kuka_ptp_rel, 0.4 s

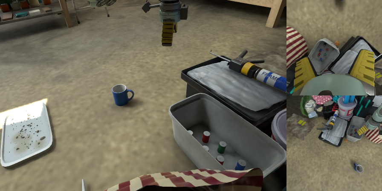R joints -70 -1 -27 37 -65 -39 20, 350 187 404, 0 0 -100, 0 100 0, 87. Torso joints 207. Camera 445 -448 658, -25 74 -62, 96 26 -8

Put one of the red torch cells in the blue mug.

PTP_REL {A1 5.42, A2 -0.34, A3 -1.68, A4 -0.70, A5 -0.41, A6 1.45, A7 -3.47}
GRIP(47.0)
